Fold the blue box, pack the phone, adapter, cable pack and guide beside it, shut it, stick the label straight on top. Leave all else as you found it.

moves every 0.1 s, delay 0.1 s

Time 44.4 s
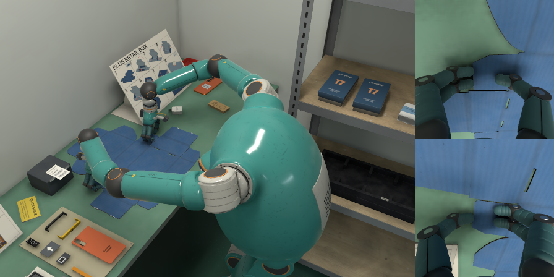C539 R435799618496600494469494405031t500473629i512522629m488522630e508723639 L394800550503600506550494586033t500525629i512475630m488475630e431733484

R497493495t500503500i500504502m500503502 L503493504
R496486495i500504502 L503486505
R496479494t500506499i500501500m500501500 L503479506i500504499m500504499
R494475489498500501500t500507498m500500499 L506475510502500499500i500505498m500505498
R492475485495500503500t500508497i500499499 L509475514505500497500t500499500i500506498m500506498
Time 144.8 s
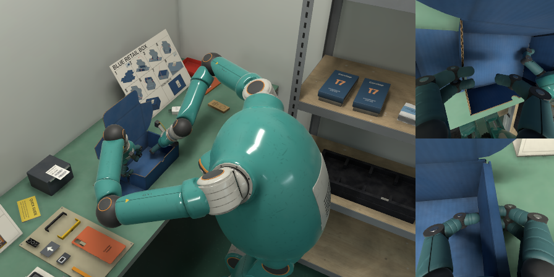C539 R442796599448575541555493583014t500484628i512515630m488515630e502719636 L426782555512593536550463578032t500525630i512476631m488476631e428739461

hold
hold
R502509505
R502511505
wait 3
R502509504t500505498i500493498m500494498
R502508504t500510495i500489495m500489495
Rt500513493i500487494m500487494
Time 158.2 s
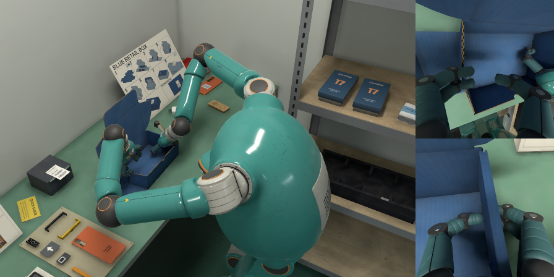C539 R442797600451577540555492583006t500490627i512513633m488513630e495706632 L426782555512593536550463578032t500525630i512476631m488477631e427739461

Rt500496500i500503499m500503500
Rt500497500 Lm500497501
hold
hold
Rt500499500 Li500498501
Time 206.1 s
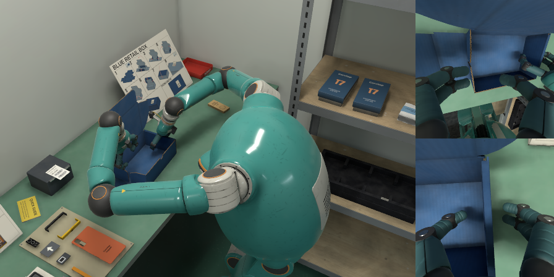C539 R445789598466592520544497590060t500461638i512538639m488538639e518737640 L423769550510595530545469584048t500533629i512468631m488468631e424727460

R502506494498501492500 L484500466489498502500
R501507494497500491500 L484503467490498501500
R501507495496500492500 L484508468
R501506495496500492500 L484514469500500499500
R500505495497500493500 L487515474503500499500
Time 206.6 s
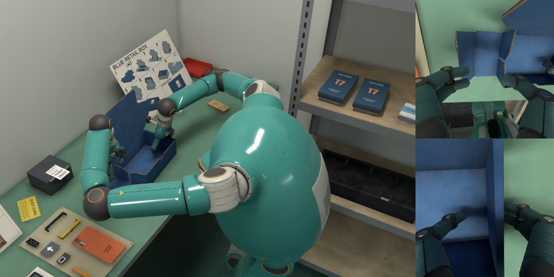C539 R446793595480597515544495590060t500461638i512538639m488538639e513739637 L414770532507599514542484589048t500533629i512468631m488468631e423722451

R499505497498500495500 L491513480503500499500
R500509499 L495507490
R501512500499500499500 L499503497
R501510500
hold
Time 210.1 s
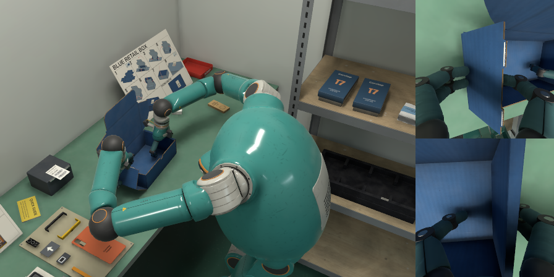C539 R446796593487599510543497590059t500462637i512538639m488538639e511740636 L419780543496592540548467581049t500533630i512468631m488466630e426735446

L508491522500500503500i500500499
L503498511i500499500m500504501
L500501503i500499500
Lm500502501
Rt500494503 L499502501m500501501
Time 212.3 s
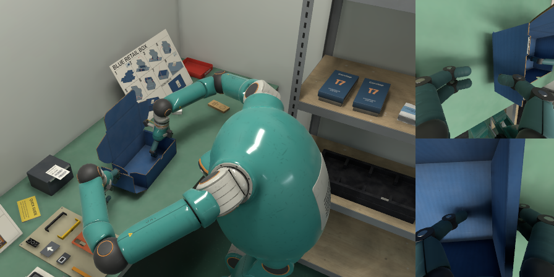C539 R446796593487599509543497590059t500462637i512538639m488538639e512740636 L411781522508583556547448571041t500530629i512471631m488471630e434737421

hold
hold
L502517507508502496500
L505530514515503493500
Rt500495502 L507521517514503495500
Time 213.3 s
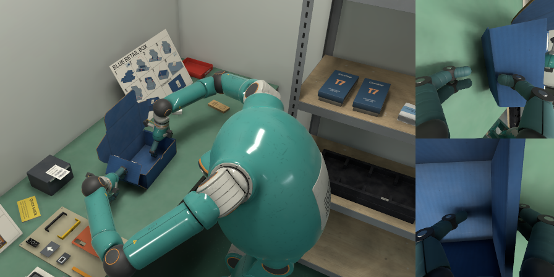C539 R446796593487599510543497590059t500462637i512538639m488538639e511740636 L416785536515566573549431553041t500529629i512471631m488471630e438749424

L510494525495498507500t500501501
L510497525489495510500
L509501524485493512500t500501502
L508504522483491513500t500500502
L504510519484491513500
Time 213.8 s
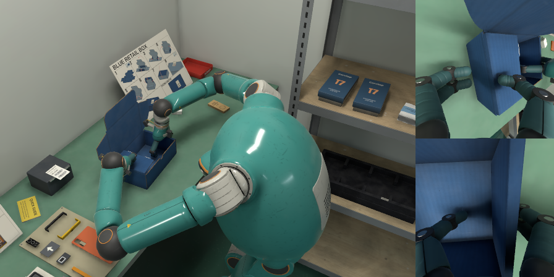C539 R446796593487599510543497590059t500462637i512538639m488538639e511740636 L421782549497579562555449567042t500530628i512471631m488471630e432745437

Rt500494503 L498512516486492513500t500500502
L495513510487493511500
L494512504488493509500t500499500m500504500
L494511501489493508500t500499499m500505500
L493511498491494507500t500502500
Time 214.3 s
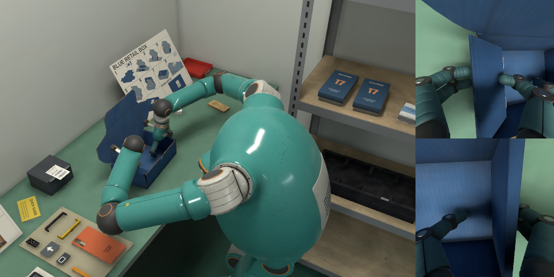C539 R446796593487599510543497590060t500462637i512538639m488538639e511740636 L420788554473588539552479583043t500532630i512471631m488473630e428742456

L493510497493496506500t500502500m500505500
L495508498494496505500m500505500
L496507499496497504500m500505500
L497505500497498504500m500505500
L497505499498498504500m500505500
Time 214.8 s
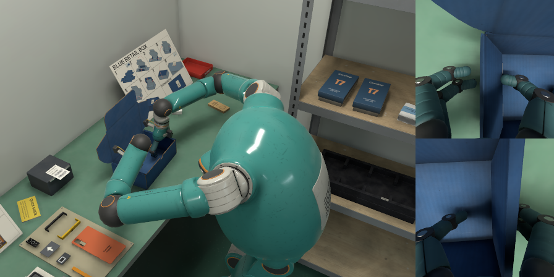C539 R446796593487599510543497590059t500462637i512538639m488538639e511740636 L417793553462588527547494588042t500534630i512471631m488480630e429741463

L497505499499499503500m500505500
L498505500499499502500m500505500
L499504500499499503500m500505500
L499503500499499503500m500505500
L498502500499499503500m500505500
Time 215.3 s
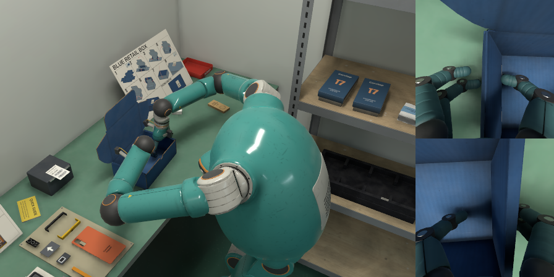C539 R446796593487599510543497590059t500462637i512538639m488538639e511740636 L417794552456586524545498589039t500535630i512471631m488487630e429742465

Lm500505500
L499501501t500495499i500503499m500502499
Lt500486496i500510496m500507495
Lt500479492i500515494m500512492
Lt500478491i500515494m500514491
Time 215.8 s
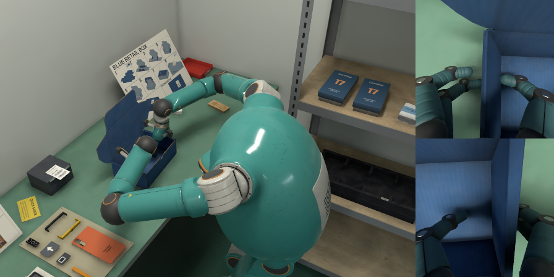C539 R446796593487599510543497590059t500462637i512538639m488538639e511740636 L416795552454586523545500590032t500532630i512476629m488490630e429742466

Rt500495502 Lt500479490i500514495m500519490
Lt500483492i500509498m500521489
Lt500485493i500507499m500522489
Lt500485493i500506500m500524488
Lt500484492i500506499m500524487
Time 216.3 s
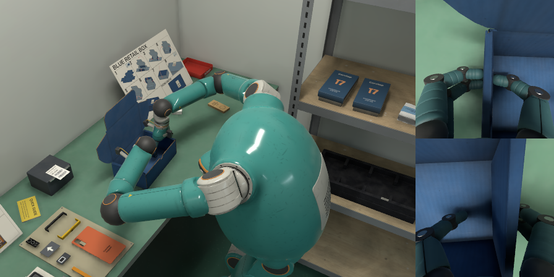C539 R446796593487599510543497590059t500462637i512538639m488538639e511740636 L416795552454586523545500590011t500520628i512491624m488492630e429742466

Lt500483490i500507498m500524486
Lt500483490
Rt500494503
hold
Lt500486492m500518489
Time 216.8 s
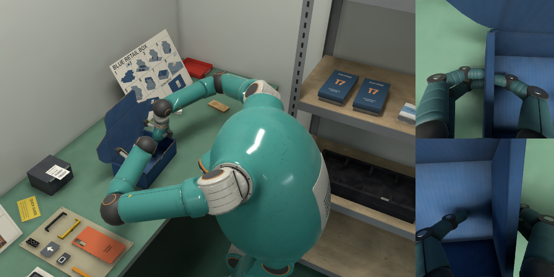C539 R446796593487599510543497590059t500462637i512538639m488538639e511740636 L416794551454586523544501590008t500519629i512493625m488494631e429742465

L501501503t500494497i500502499m500509496
L501500503502501499500t500495500i500495505m500502499
Lt500491497i500498503m500506497
L500501502t500486494i500503501m500510494
Lt500485492i500508496m500514492
hold
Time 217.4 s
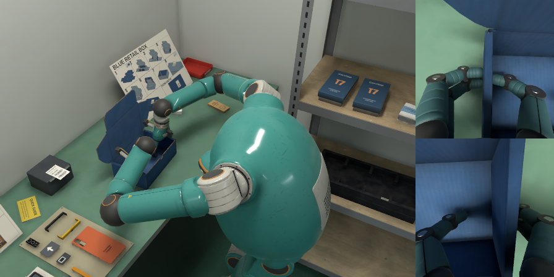C539 R446796593487599510543497590059t500462637i512538639m488538639e511740636 L416794552454586524545499589007t500516630i512491629m488492632e429742465

hold
Li500507496
Lt500488493
hold
Rt500494502
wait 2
L499502501506503497500t500489493i500507495m500512494
L498503500511507495500t500490495i500506496m500511495
L498503500513509495500t500491495m500510496
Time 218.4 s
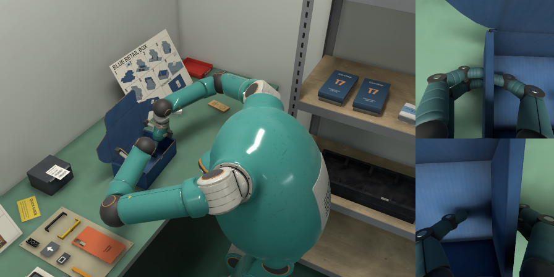C539 R446796594487599510543497590060t500462636i512538639m488538639e511740636 L416794552456585528547495588006t500516630i512492628m488492632e429743462

Rt500494503 L498503501513509496500i500505497
L498503501513508497500t500491494i500504497m500509496
L498503501513508497500i500504498m500509497
L498503502512507498500i500503498m500508498
L499502502511506499500
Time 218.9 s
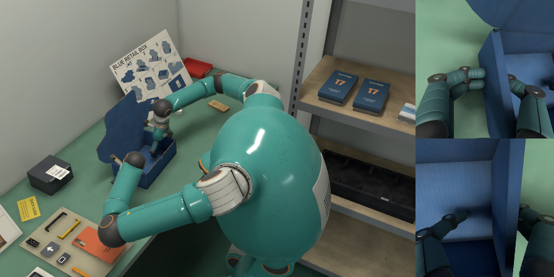C539 R446796593487599510543497590059t500462637i512538639m488538639e511740636 L416795552468579553559473576008t500518632i512493627m488493630e430746447

L499502502507504500500
L499502502m500508500
hold
hold
L498504503504502504500t500488492
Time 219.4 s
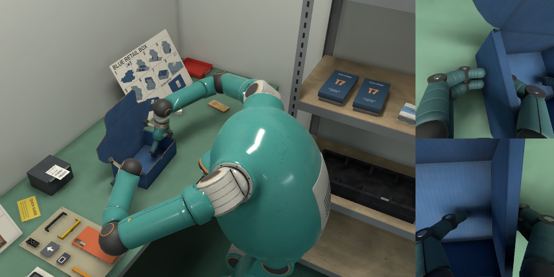C539 R446796593487599510543497590059t500462637i512538639m488538639e511740636 L416794552471574560562466571009t500518632i512493627m488492630e432747443

L497506503506502507500
L497508503507501508500i500504498
L497510503507501509500
L498512503506502509500i500502500m500513494
L498514502506502509500
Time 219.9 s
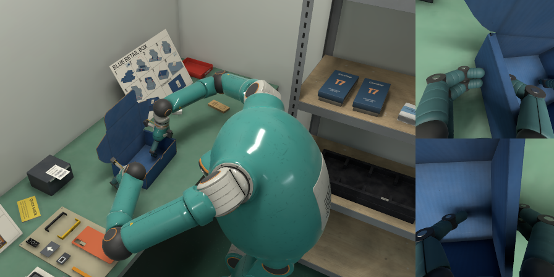C539 R446796593487599510543497590059t500462637i512538639m488538639e511740636 L415793553464567564565468569009t500516630i512491627m488489633e434751441

hold
hold
hold
hold
hold
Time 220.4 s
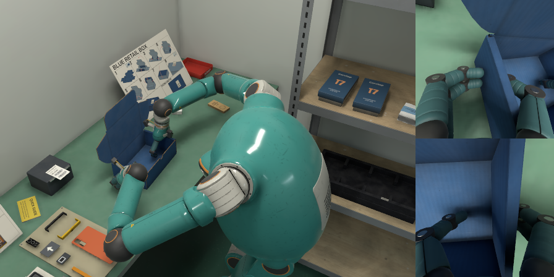C539 R446796593487599510543497590059t500462637i512538639m488538639e511740636 L415793553462566565566469569009t500516630i512491627m488489633e434752441

hold
hold
hold
hold
hold
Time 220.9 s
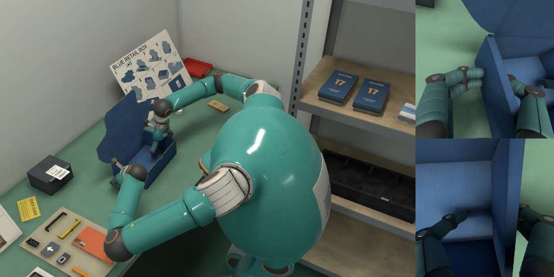C539 R446796593487599510543497590059t500462637i512538639m488538639e511740636 L415793553462566565566470569009t500516630i512491627m488489632e434752441

hold
hold
hold
L499514502505503506500
L499514502505503507500t500492496i500502501m500513495
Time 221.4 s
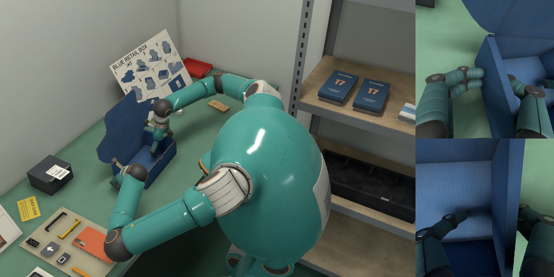C539 R446796593487599510543497590059t500462637i512538639m488538639e511740636 L415793553462565565566470569009t500516630i512491627m488489632e434752441

Rt500494502 L499513502505502508500t500493497m500512496
L499513502506502508500t500494497i500501502m500511496
hold
Lt500495497m500511496
L499514501
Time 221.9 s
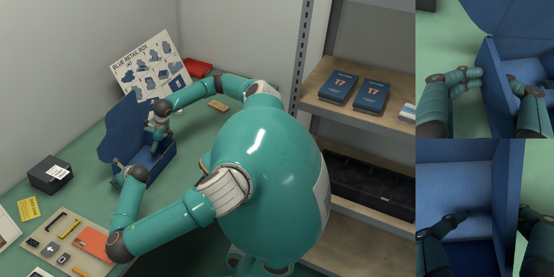C539 R446796594487599510543497590060t500462637i512538639m488538639e511740636 L415793553459563566567471569010t500516630i512489629m488488633e435754441

Li500501500m500511496
Rt500495503
hold
hold
L499514501t500493497i500503500m500512496
L498514501t500490495i500505499m500515494
Lt500489494i500506498m500515493
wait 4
L498514500503503506500t500485490i500510495m500519490
Rt500494502 L498514499502503506500t500481487i500514493m500523487
L497514499501503507500t500480486
L497513499501502507500m500523486
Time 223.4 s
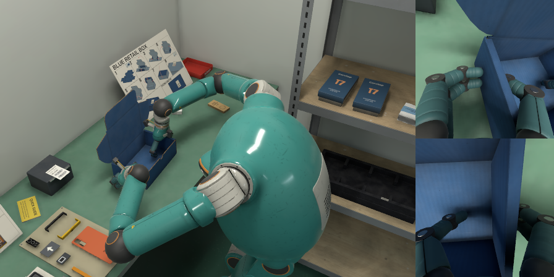C539 R446796593487599510543497590059t500462637i512538639m488538639e511740636 L415793553459564566567472569009t500515630i512489629m488489633e435753441

L498513499502502506500
hold
hold
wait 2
L497513500503503506500t500483488i500511494m500520488e511516493
L497513501503503507500t500487492i500508496m500517491e516524493
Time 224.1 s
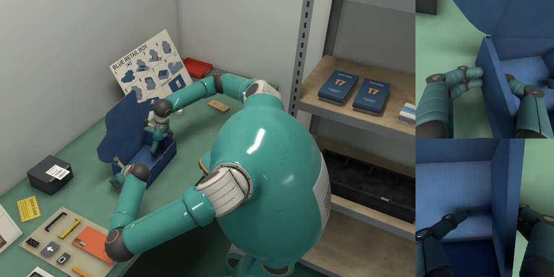C539 R446796594487599510543497590060t500462637i512538639m488538639e511740636 L415793553458564564567475569008t500515630i512490629m488489633e435753442

L498513502504503507500t500490494i500506498m500515493e527539494
Rt500495503 L497514501504502507500t500491495i500505499m500513494e537548495
L497514500t500493496i500504499e531537495
Lm500512495
Lt500494496i500503499m500511495
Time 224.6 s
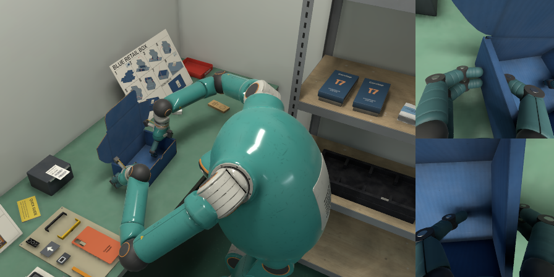C539 R446796593487599510543497590059t500462637i512538639m488538639e511740636 L415793554457563565568476569009t500515630i512489629m488489633e444766442

hold
Lt500494497i500502500
Lt500495497m500510496
Rt500494502
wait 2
L497515501504502505500
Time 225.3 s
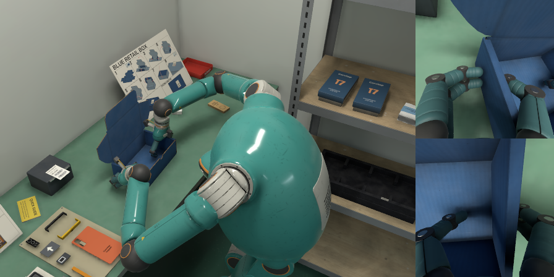C539 R446796593487599510543497590059t500462637i512538639m488538639e511740636 L415793554457563565568476569010t500516630i512489630m488489633e444766442

Li500501500
L498515502505502505500t500495498
hold
L498515502504502504500m500510497
hold
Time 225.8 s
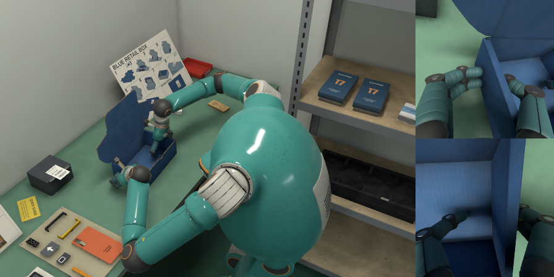C539 R446796593487599510543497590059t500462637i512538639m488538639e511740636 L415793554457561566568474568010t500516630i512489630m488489633e445767442

Lt500496498
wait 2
Lt500498499i500501500m500505499
L497516502t500500501i500501500m500501500
Lt500502500i500498500m500499500
Lt500503500i500497500m500498500
hold
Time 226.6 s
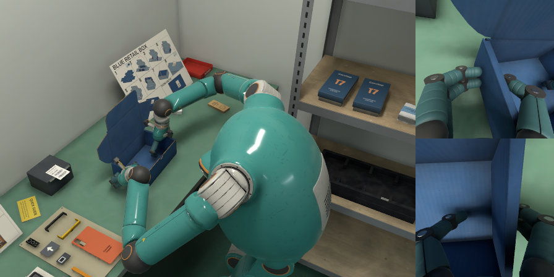C539 R446796593487599510543497590059t500462637i512538639m488538639e511740636 L414793554457560567569474568014t500518631i512487630m488487633e445767442

hold
hold
hold
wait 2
L498511499500500503500t500507499i500491500m500489498
L499506499500500502500t500509500m500487497
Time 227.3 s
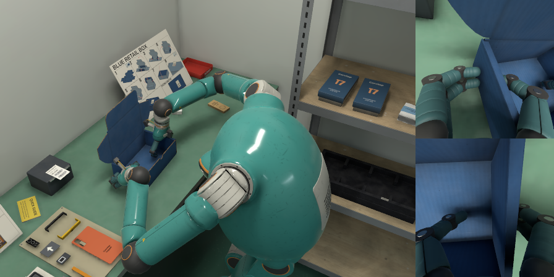C539 R446796594487599510543497590060t500462637i512538639m488538639e511740636 L415793555458560568570473566018t500520630i512485630m488485633e445767441

L499501500501500501500t500509500m500490498
R501507501 L500496500500499500500t500506500m500497499
R501501501502500499500 L501494499496495497500
R501493502502500501500 L503494498490492494500t500497499
R500488503501500504500 L505493498487491493500t500495499m500501500
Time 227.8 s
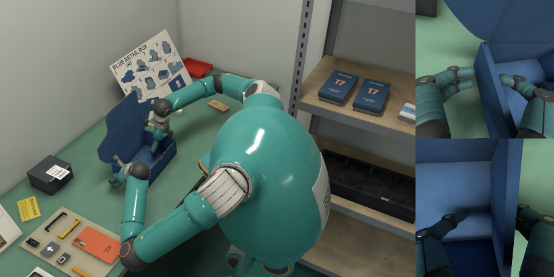C539 R446795594487599510543496590063t500458638i512538639m488538639e511740636 L415791554458565563565474571038t500531630i512476630m488475630e443766443

R499486505500499506500t500502500 L507493497485491492500t500495500
R499488506498498507500t500504499 L508495496484491492500
R498491506497498508500 L508494497483492493500
R498494505497499507500 L507494497483493493500e488479532
R499496504498499505500 L506494498485493494500e488474527
